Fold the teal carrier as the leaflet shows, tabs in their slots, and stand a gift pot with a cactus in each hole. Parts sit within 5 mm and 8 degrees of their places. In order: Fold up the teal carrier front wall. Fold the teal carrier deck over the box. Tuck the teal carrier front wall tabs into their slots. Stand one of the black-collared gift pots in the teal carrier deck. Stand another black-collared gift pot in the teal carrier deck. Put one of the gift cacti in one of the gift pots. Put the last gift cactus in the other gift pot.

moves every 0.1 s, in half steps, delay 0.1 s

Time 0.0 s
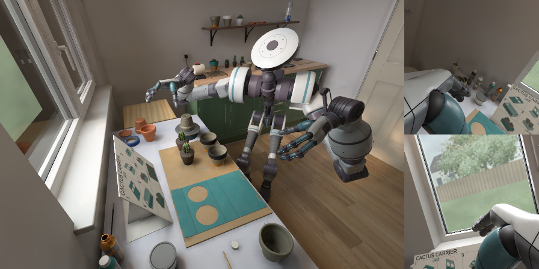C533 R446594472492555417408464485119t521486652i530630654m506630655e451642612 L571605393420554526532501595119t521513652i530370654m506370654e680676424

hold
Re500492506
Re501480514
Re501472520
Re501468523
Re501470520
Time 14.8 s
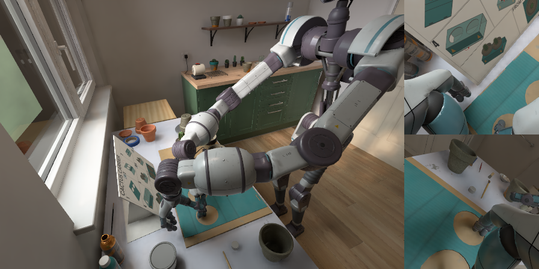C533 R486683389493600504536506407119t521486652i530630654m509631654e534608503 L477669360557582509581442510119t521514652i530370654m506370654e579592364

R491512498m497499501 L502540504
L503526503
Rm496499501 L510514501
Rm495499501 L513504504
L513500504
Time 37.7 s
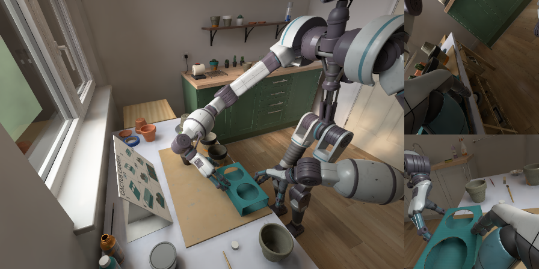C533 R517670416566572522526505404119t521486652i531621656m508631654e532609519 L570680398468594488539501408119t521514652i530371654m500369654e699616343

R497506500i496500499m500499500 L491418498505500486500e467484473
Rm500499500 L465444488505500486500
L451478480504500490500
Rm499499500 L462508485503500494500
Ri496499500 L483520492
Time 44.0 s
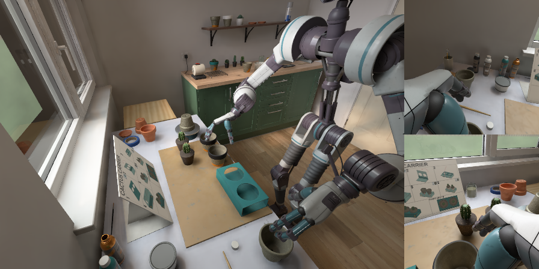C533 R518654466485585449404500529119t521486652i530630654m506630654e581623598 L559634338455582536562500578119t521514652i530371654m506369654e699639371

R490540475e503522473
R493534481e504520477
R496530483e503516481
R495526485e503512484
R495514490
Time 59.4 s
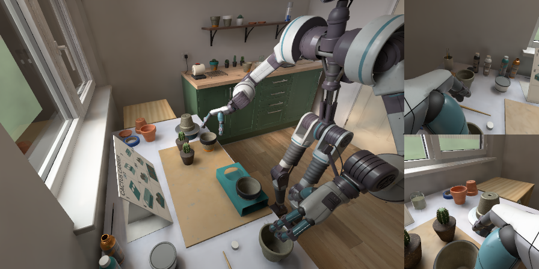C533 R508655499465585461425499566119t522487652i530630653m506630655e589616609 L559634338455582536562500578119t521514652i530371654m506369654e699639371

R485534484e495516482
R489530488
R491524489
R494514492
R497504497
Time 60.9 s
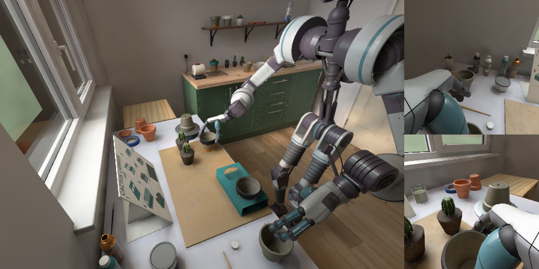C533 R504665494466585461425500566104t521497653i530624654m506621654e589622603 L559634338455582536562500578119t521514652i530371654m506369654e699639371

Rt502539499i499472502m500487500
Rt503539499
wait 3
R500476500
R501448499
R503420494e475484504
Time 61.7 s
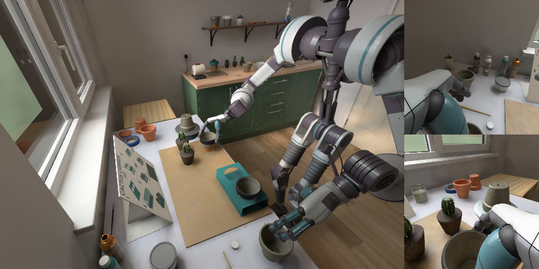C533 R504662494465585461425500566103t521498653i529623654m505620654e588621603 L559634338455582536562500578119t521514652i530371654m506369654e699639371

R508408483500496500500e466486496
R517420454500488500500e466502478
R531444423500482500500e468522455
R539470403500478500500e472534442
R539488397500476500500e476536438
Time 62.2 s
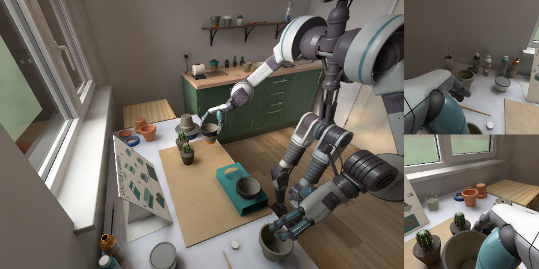C533 R509644483469585458419499559103t521498653i529623654m505620654e579624595 L559634338455582536562500578119t521514652i530371654m506369654e699639371

R540498396499474499500e480536436
R541498397499474499500e481534434
R541498397499474499500e481532432
R540496396499474501500e479528430
R543498396499476501500e481524429
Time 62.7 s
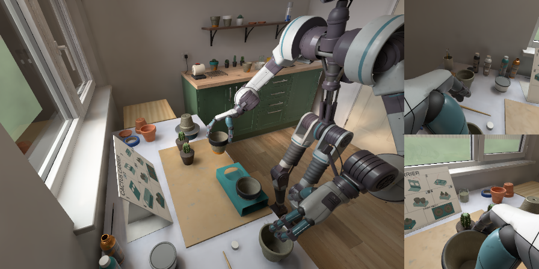C533 R519643457479585453409500541103t521498653i529623654m505620654e575631580 L559634338455582536562500578119t521514652i530371654m506369654e699639371

R541500397499476499500e482522427
R540498399499474499500e482520427
R539500403499476499500e484518431
R533498419499480499500e486512441
R524498438499484499500e491506457
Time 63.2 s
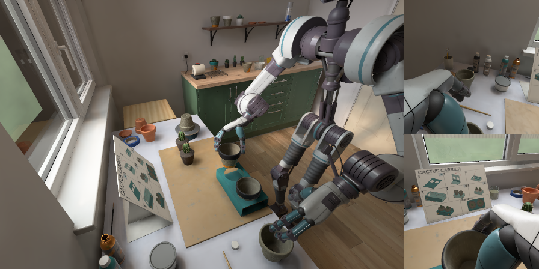C533 R530643430490585449402500520103t521498653i529623654m505620654e570638561 L559634338455582536562499578119t521514652i530371654m506369654e699639371

R513500468e495502479
R505498491
R500498503
hold
hold
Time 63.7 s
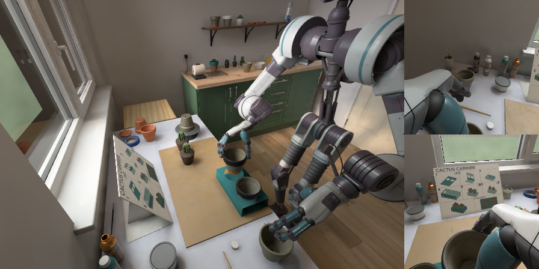C533 R533643422494585448401501513103t521498653i529623654m505620654e568638554 L559634338455582536562500578119t521514652i530371654m506369654e699639371

hold
R501518501
R500540503
R500556503
R501556501e518506519
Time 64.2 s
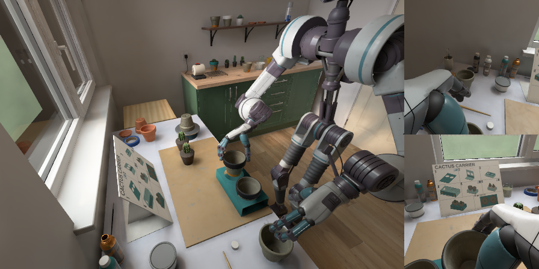C533 R533650422494585448401501513103t521498653i529623654m505620654e572640557 L559634338455582536562500578119t521514652i530371654m506369654e699639371

R501556501e515504516
R500552500e516504515
R500542500e513504509
R499526501
R500520503
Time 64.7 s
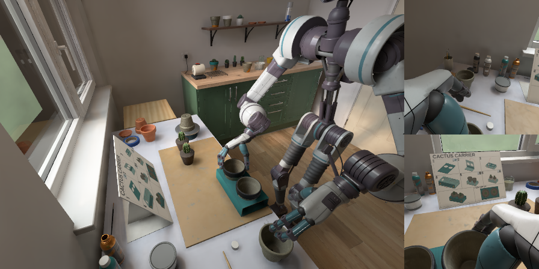C533 R533663422494585448401501513103t521498653i529623654m505620654e575641559 L559634338455582536562500578119t521514652i530371654m506369654e699639371

R500516500t502530501i500480503m500491500
R500510500t500510501i500493501m500497500
Rt500499500i499500500m500501500
Ri500501500
R500502500500500500500m500501500
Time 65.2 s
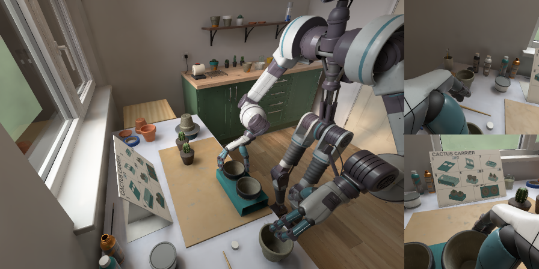C533 R533665422494585448401500513107t521495653i529624654m505621654e576641560 L559634338455582536562500578119t521514652i530371654m506369654e699639371

Rt500501500i500500501m500501500 L500500500
Rt500499500i500502500m500503500
Rt500494499i500502500m500506500
Rt501490498i500505499m500507500
Rt501493499i500503499
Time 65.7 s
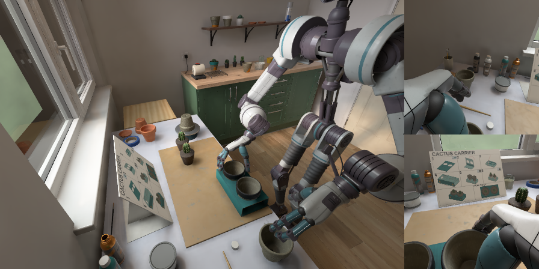C533 R533665422494585448401500513116t521491652i529628654m505627654e576641560 L559634338455582536562500578119t521514652i530371654m506369654e699639371

R500500500t500497500
hold
hold
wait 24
R502488507 L481502524500504500500t500497501i500503501m500504500
R502476515 L460504550500508500500t500494501i500507501m500507500
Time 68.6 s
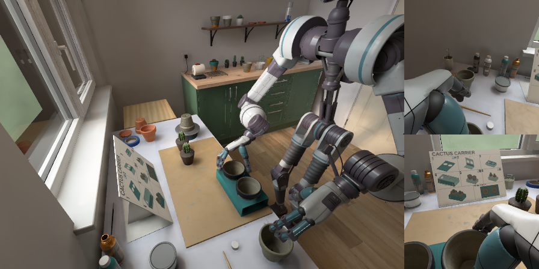C533 R533665422494585448401500513119t521486652i529630653m505630654e576641560 L558634338455582536562500578119t521514652i530371654m506370654e699639371

R503466521 L444504571500510500500t500491501i500510500m500510500
R501460525e487486521 L438506581500510500500t500490500i500509499m500510500
R499450537e482480529 L436506585500510500500t500490500m500510500
R491442549500502500500t500507502i500493502m501498500e485476538 L436506585500512500500t500490500i500505499m500510500
R473454562500508500500t500510502i500490502m501494500e490476544 L435506584500512500500t500490500i500507500m500511500
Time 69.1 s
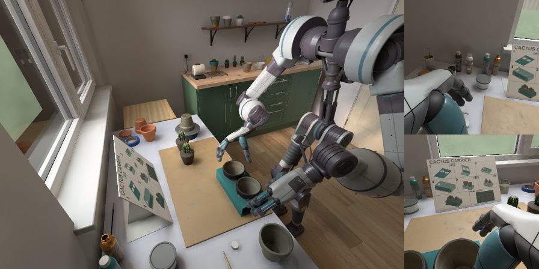C533 R534654430493585448401500513119t521486652i529630653m505630654e574638565 L543635359459582540569500572094t522499653i530385654m506385654e688643373

R454468569500514500500t500512501i500488501m500491500e493472550 L435506584500512500500t500489500i500510500m500511500
R443486572500516500500t500511500i500489500m500490500e496474553 L434508586500512500500t500489500i500510500m500511500
R436488571499518501500t500510499i500490499m500490500e497472551 L434504586500512503500t500496500i500506500m500505500
R436496571500518500500t500510500i500490500m500490500e500474548 L436508585500512500500t500497500i500506500m500504500
R434490570499518501500t500510500i501490500m500490500e500472545 L435504584500512500500t500502500i500501500m500500501
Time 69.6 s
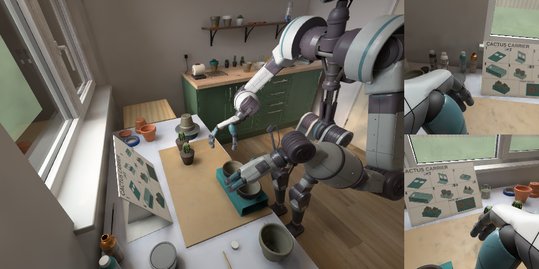C533 R520648448486585449404500526088t522505653i529611654m506615654e572631578 L526637382463582544577500564067t522486653i529398654m506400654e670648378

R437492570500518500500t500510500i501494500m500489500e501472544 L434506586500512500500t500493500i500505500m500503500
R437494570500518500500t500503500i500495500m500489500e501474541 L435510584500512500500t500499500i500502500m500501500
R436494571499518501500t500503500i500495500m500495500e499472540 L435506584501512501500t500498500m500502499
R436496571499518501500t500503500m500495500e501472538 L436506585501512501500m500499500
R437492570499518501500e499474534 L435504587500512500500m500499500
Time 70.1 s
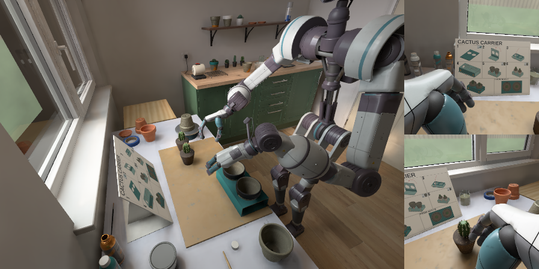C533 R501646469477584451410500543065t522515653i530599654m506601654e572622592 L507639407470582549584499554061t522483653i529402654m506402654e648650387

R437490570499518501500i500498500m500499500e499474531 L435504584499512501500
R436494571501518501500t500509500i500493500m500497500e499476528 L435510584500512500500
R434492570501518501500t500499500i500499500m499500500e498474526 L435504584501510501500e435482503
R436492571500518500500t500499500i500502500m499500500e498474523 L434504586501510501500e434476489
R438494568499518501500m500501500e498478523 L436508583499512501500e432470479
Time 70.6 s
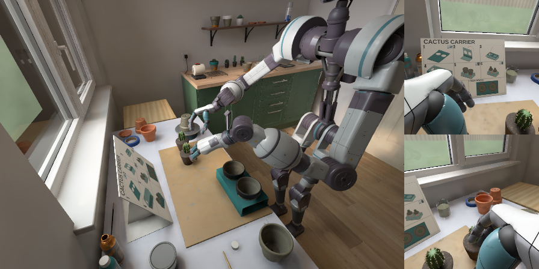C533 R483643487469584455418500557059t521518653i530597655m505598654e572615599 L490640430475582551589499545061t522483653i529402654m506401654e629647391

R440496567499518501500e498480520 L436508583501512501500e429466477
R442492564499518501500e497482516 L439504577501510501500e431462478
R452492553500514500500 L450504565501508501500e441464482
R465496539501510501500 L464504549501506501500e454470483
R481496521501506501500 L481502524e475482486
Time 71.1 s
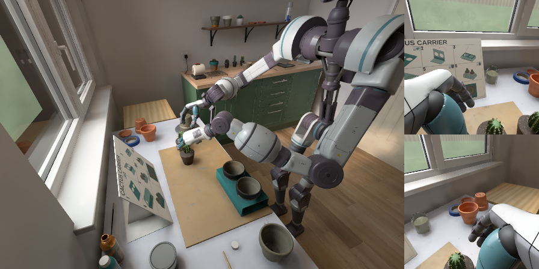C533 R469642503462583459426500567060t521518653i530598655m506599654e571611603 L476642449480582553593500536061t522483653i529402654m506401654e612638386

Le493494493
hold
R501500499
R500504497 L500504503
R498524487 L494522516
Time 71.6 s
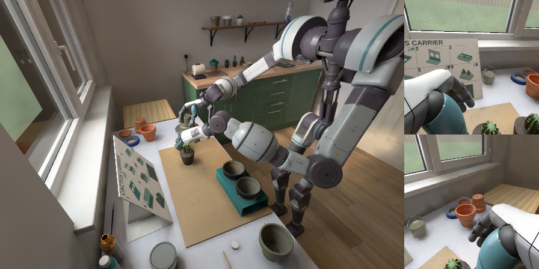C533 R469642503462583460427499568060t521518653i530598655m506599654e571610603 L475642450479582554593500536061t522483653i529402654m506401654e611637385

R493542475 L490540529e495500506
R487552472 L488550535e490492493
R480546474 L487548529
R482540478 L490540526
R485534484 L494536524
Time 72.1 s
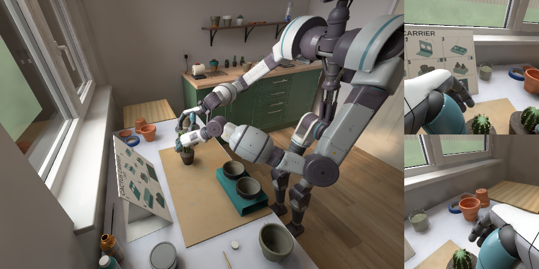C533 R466653497462583460427500568060t521518653i530598655m506599654e571617597 L472652457480582554593500536061t522483653i529402654m506401654e610637386

R487528488 L494528519
R489526488 L495524517
R494516492 L496516510
R497506497
hold
